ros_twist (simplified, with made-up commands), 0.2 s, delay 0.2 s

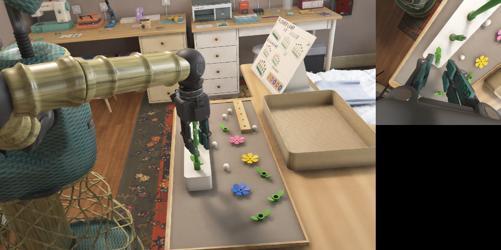R 594 -291 155, 2 0 -100, 92 40 1, 32. Base. Camera 615 -1110 673, -4 87 -49, 100 0 -9

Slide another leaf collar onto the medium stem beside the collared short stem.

twist: {linear: {x: 0.057, y: -0.062, z: 0.000}, angular: {x: 0.01, y: 0.00, z: -0.69}}
gripper: {position: 0.032}
cmd_vel: {linear: {x: 0.000, y: 0.000}, angular: {z: 0.00}}
